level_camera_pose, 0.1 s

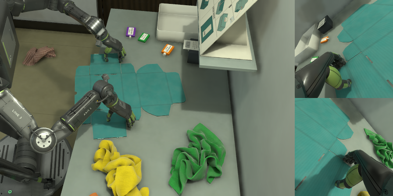R -74 1204 967, -22 97 -3, 97 23 13, 72, tips 15 3 125, 21 89 125, 4 91 125, -12 92 122, -27 93 108. L -121 1211 1371, -10 99 -2, -99 -10 -12, 52, tips 15 -13 124, 21 -80 125, 4 -80 125, -12 -81 122, -28 -83 109. Base. Camera 2028, 3 74 68, 100 -4 0
R482801492478597497597523513072t500500500i500500500m500500500r500500500l500500500 L470803593490599498401490488052t500500500i500500500m500500500r500500500l500500500 B500500500

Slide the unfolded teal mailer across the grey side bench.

R481802492477597497596524513072i500501500m500499500r500501500 L470803593489599498401489488052t500501500i500499500m500499500 B485552458
